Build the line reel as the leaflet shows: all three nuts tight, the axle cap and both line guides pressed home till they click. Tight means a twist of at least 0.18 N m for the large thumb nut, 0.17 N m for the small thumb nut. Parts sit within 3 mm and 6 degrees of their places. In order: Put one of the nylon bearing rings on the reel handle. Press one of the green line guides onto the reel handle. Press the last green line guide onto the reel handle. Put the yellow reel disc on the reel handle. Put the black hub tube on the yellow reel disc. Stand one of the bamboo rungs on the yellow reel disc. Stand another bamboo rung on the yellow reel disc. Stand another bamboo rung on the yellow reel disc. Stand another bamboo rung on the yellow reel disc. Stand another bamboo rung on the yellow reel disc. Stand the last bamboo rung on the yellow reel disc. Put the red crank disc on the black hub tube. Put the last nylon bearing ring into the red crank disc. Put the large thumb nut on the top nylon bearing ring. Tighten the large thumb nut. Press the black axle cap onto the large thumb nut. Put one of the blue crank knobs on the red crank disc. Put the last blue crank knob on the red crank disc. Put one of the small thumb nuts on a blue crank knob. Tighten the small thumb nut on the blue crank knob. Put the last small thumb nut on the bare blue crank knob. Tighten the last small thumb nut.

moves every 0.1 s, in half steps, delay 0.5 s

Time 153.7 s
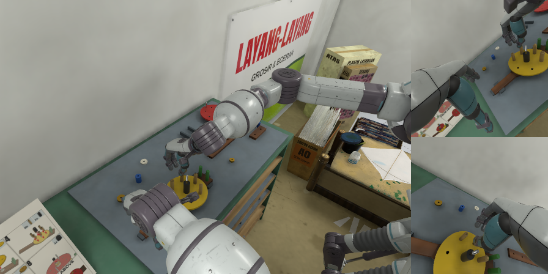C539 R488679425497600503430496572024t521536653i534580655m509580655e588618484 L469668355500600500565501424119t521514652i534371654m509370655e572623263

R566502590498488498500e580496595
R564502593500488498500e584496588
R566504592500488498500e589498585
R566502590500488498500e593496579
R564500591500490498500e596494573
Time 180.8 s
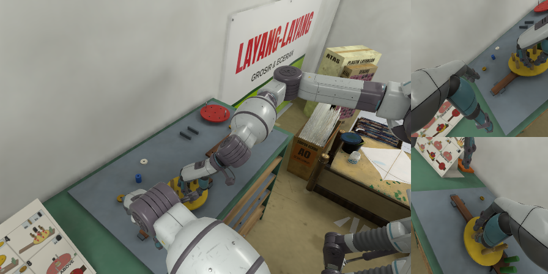C539 R502692403496600500401496513003t521545653i534568655m508569654e593621496 L469668356500600500565500424119t521514652i534371654m509370655e572623263

Rm500501500
Rt500499500i499501500m500501500
Rt500498500i500502500m500502500
Rt500494500i500507500m500507500
Rt501491500i500513499m500511500
Rt501494500i499509500m500508500
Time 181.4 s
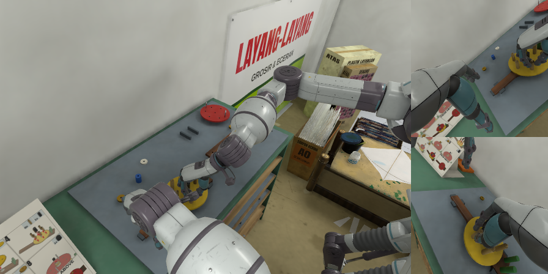C539 R502692403496600500401496513006t521543653i535569655m508570654e593621496 L469668356500600500565500424119t521514652i534371654m509370655e572623263

Rt501498500m500503500
Rt500501500
Ri500499500
Rm501500500
hold
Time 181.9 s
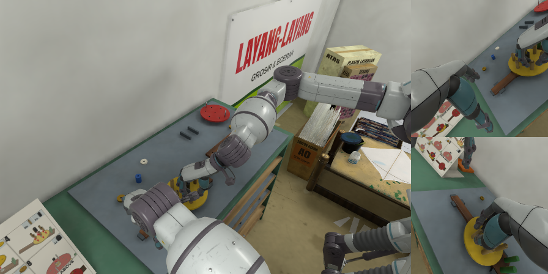C539 R502692403496600500401496513018t521538653i534576655m508577654e593621496 L469668356500600500565500424119t521514652i534371654m509370655e572623263

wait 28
R500482500e498482500 L504500518t500493502i500502501m500501500
R500460502 L509500539502498498500t500490502i500505501m500505500
R501432510 L516498566502496498500t500491501i500508501m500508500
R505418524t500498500i500501500m500501500e511456525 L521498588502496498500t500495500i500504500m500510500
R512428551498504500500t500495500i500505500m500505500e524458545 L525496602504496498500t500497500i500503500m500505500
R520450578496510501500t500492500i500508500m500508500e539474566 L526496608504494498500i500503500m500504500
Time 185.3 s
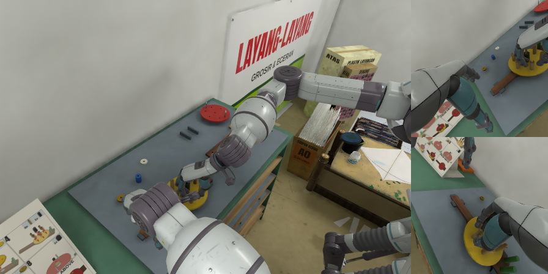C539 R502692403496600500401496513023t521536653i533580655m509580654e593621496 L469668356500600500565500424119t521514652i534371654m509370655e572623263

R523478600494512501500t500490500i500511500m500511500e550492578 L526498610504494498500t500494501i500502500
R524492610494512501500t500489500i500511500m500511500e559498583 L526498612503496496500t500500499i500499500m500501500
R524502614494512501500t500488500i500511500m500511500e565504583 L526500610503496496500t500501500i500499500
R526502612494510501500t500488500i500511500m500511500e569506580 L526500610504494498500t500496500i500503500m500504500
R526500612494510499500t500488500i500511500m500511500e570504574 L526496608506494497500t500501500i500503500m500501500
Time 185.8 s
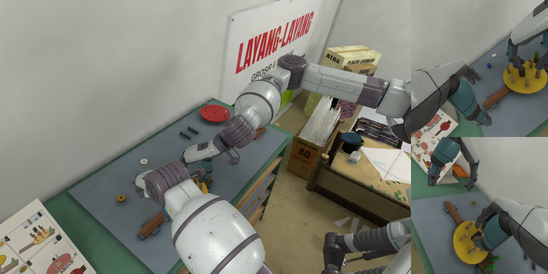C539 R504675411495600499401495515029t521533653i533583655m509583654e596611502 L474668377502600503568501427103t521503653i533379655m509380654e566625270

R526500612494512499500t500488500i500511500m500511500e571504570 L528498607506496497500
R526498612494512501500t500488500i500511500m500511500e573502563 L526496608504496498500m500498500
R528502611494512501500t500489500i500511500m500511500e576504561 L528502607503494496500
R526500614494512501500t500490500i500510500m499510500e575502555 L526498610504494498500
R526502612494510501500e575504551 L526500610504496498500
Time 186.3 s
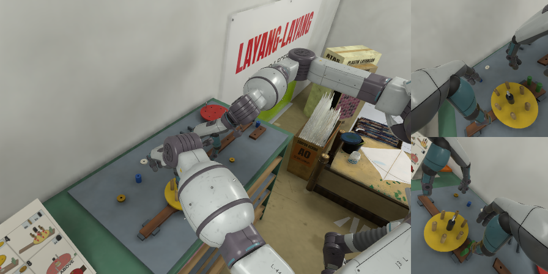C539 R510673440493600494403495525063t521516653i534600655m510600654e612611523 L481667406505600506572501430097t521499654i533382655m509383654e556628285

R526502612494510501500m500503500e576504547 L526496608504496498500
R526500612494512501500e576502543 L526498608504494498500
R526498612494512501500e575500539 L526496608506494497500
R526502612496512501500e571504533 L528502607504494498500
R524500612496512501500e570502529 L526496608504496498500
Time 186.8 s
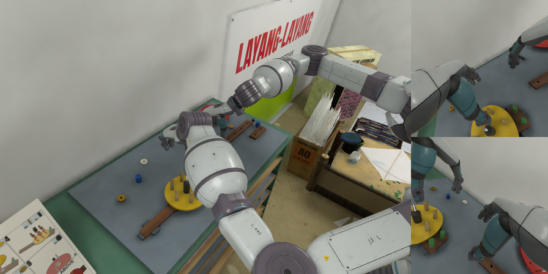C539 R517673469492599490407496536098t521499653i534617655m509617655e632612541 L488667436509599510575500434099t521502653i533382655m509382654e547631305

R526500612494512501500e568500526 L526498610504496498500
R526500614494510501500e572500525 L526498610506494497500
R528502611494510501500e563502520 L528500609506494497500
R526500612494512503500e559500517 L528498607504494499500
R526498612494512503500e558500515 L528498607504494499500
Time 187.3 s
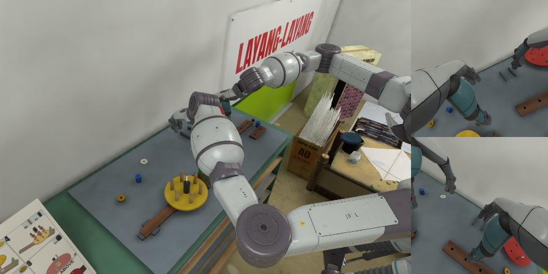C539 R524673499490598486411497546101t521497653i534619655m509618655e652613552 L495666465512598514578500437099t521502653i533382655m509382654e542633328

R526500612494512501500e552500512 L526498608506494497500
R526500612494512501500e543500509 L526498608506496497500
R526500612496512501500e541502507 L526502608504496498500
R526500612496512502500e541500507 L526506608504494498500
R526504610494512503500e535500506 L525520606506492497500
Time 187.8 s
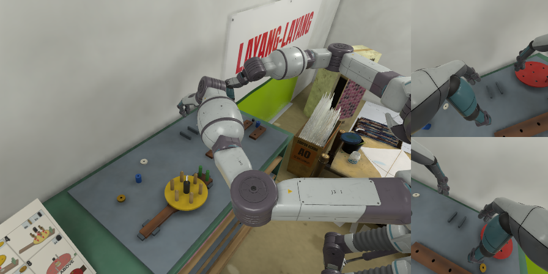C539 R531673529487597481416499555101t521497653i534619655m509618655e670613558 L502666494514597518581499441099t521502653i533382655m509382654e541633354

R525510606494512503500e525504503 L525536600506492499500
R521532590496510501500e516510502 L521558588504494499500
R517562570498508500500 L517576572e539522568
R512590545 L510600547502498500500e525516541
R503588524500502502500 L504590528e513494523
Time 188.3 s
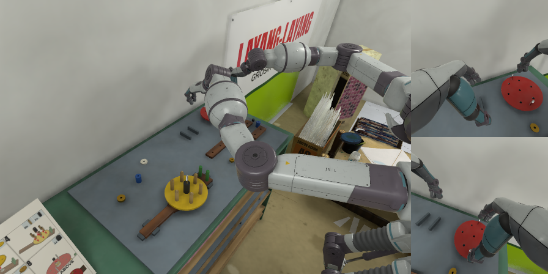C539 R538673559484596478423502563101t521497653i534619655m509618655e681613560 L509666523517596522584498445100t521502653i533382655m509382654e546631382

R503580506 L501576508e507504509
R502554500 L498550500502500502500e504514501
R502524498 L498526496e502512498
R500508500
L500500500
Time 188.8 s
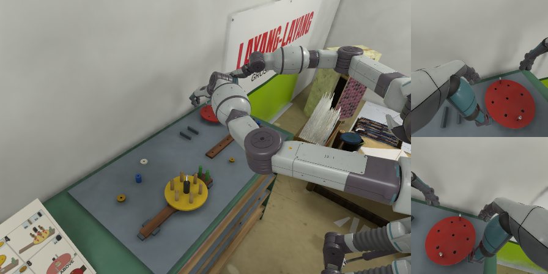C539 R542687578482595475427504568101t521497653i534619655m509618655e685616561 L514685543518595525585497448100t521502653i533382655m509382654e556634402

hold
hold
hold
hold
R500512498 L502514500
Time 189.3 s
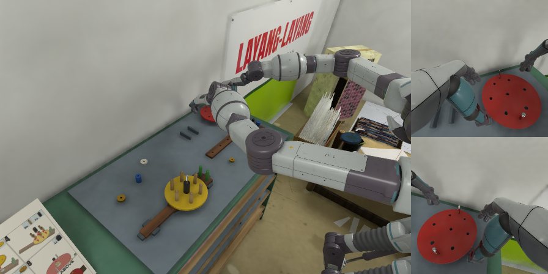C539 R542697578481595476427503568101t521497653i534619655m509618655e684620560 L514694543517595526585499448100t521502653i533382655m509382654e557636404

R498528498500500498500 L504530499
R498540498 L504542499498502498500
R496538499 L502538502
R495526495 L503526506500500500500
R495512491 L509514509
R495504489 L509504511
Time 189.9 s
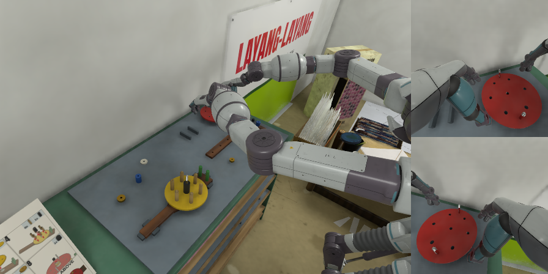C539 R542699578481595476427503568101t521497653i534619655m509618655e684620560 L514696543517595526585499448100t521502653i533382655m509382654e558636404

R492504487 L509502511
R488504487t501501500 L508500513
R488504487t502503500m500498500 L510500513
R491502489t504507501i501497500m500497500 L509500511i501501500
R493502489498498500500t505511502i501495501m500496500 Lt505499501
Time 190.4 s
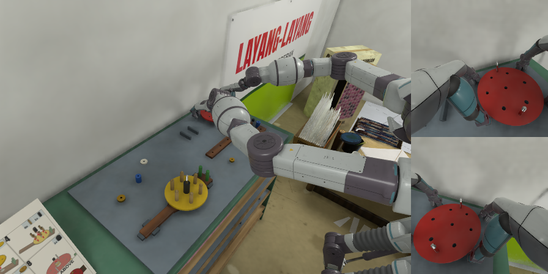C539 R541706577482595476427504569101t521497653i534619655m509619654e681623560 L515703545518595525585498447100t521502653i533382655m509382654e560641406

Rt507509502i501496501
Rt507505502i501496501m499499501 Lt507498501i502503500
Rt507502501i501497501m499501501 L507498507t506498501
R493492493t506501501m499502501 L507488507t504494501i501504501m500502500
R495478493t508504501i501494501m499501500 L507476507t503490502i501506502m500504500e494482501
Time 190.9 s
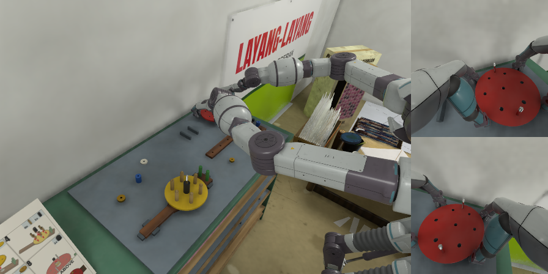C539 R540706576482596476427503569102t517497653i533621654m509618654e680624559 L516703546518595525585498448103t517504653i532380654m509382654e561641408

R493456493t507507501i501493501m500497500 L507456507
R495440491t507508501i501492501 L508440503t505493501i501506501
R494430487 L508430499t506495501
R494426485t506506501i501494501e502472504 L506430497e485462490
R489428479t506504501i501496501m500501500e500470502 L503430492t507497501i502506501m500499500e480452484
R489428475t505502501m500502500e498474502 L502430488t507498501e479454478
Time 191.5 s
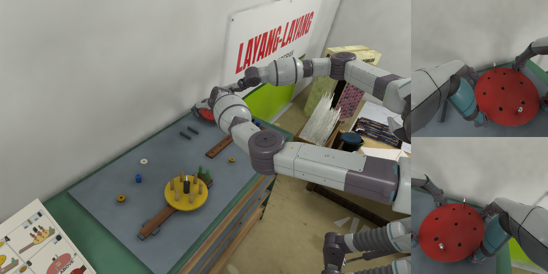C539 R540704575482595476427504568101t518498653i532622655m508617655e680623560 L516701546518595525585498448102t517503653i532378654m509383654e561639408

R488434465t505501501i501497501m500503500e496480501 L501436476i501505501m500498500e476464471
R486440455t505501501e496482501 L498442466t506499501i501504501
R483450444t505503501i502496501e490484499 L494452456m500498500
R482464436t506506501i502494501m500498500e484488498 L493466446
R479474430t507509501i502493501e479492497 L491476441t506495501i501505501m500501500
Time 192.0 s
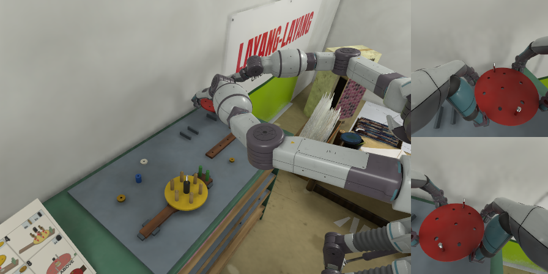C539 R539687574482595476427503569099t518498653i532622654m509614655e682617560 L516684545517595525585498448100t516502653i532378654m509385654e556630404

R480490424m500497499e479496497 L492490437t506491501i502507501m500503500
R480496424i501494501 L492498437t506490502i502508502m500504500
R480498424t506505501i501495501m500501500 L492500437t506492502i502507502m500502500
R478496424t506503501i501496501 L492498437t506496501i501506501m500499500
R480498424t506501501m500503500 L494500434t506498501e484500434
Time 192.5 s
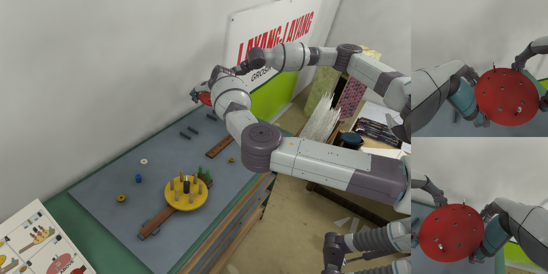C539 R537674563482595476427503568101t518497653i532621655m509616655e681613561 L514671534517595525585498448103t517504653i532378654m509383654e549623392

R480498424t505501501i501496501 L494500434m500498500e486498433
R480498422t505501501i501497501 L492498435t506498501i502505501e488500435
R480498424t506504501i501496501 L492500437500500498500m500499500e490502437
R480498424t508508502i501495501m500498501e463496491 L492500437t506496501i502505501e492502437
R480498424t508510502i501493501m500497500e460494489 L492500437t506495501i502506501e494502436
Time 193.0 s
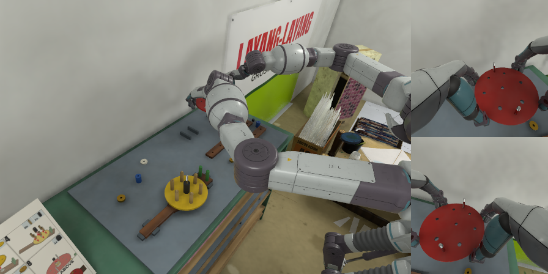C539 R533673545482595476427504568100t518498653i532622654m509615655e676613560 L510670516517595525585498448100t517502653i532377654m509386654e543624374

R480496424 L492500435t506494501m500501500e496498438
R480496424 L492500435t506495501
R480496424t508508501i501494501 L492500435t506497501
R482500424t508507501m500501500 L492502435t506498501i501506501m500499500
R480498424t508506501i501495501 L492500437t506499501i501505501
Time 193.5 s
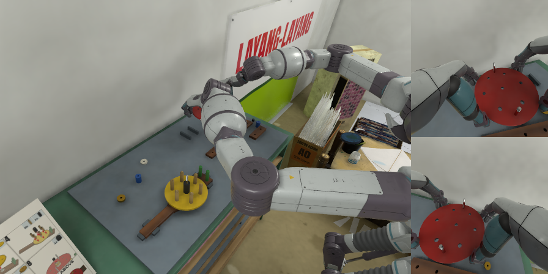C539 R528673526482595476427504568102t517497653i532622655m509616654e668613558 L506670497517595525586498448102t517503653i532378654m509384654e540624355

R481498426t508504501i501496501m500502500e453498482 L492498437m500498500e504496439
R481498426t507503501e451494480 L492500435e506494439
R480496424t506502501i501497500m500502500e451498478 L492500435t506497501e508496438
R480496424e451502476 L492500435t505494501i502507502m500502500e511498440
R483498426i502498500m500502500e448502474 L490498435t505493501i502508502e511498442
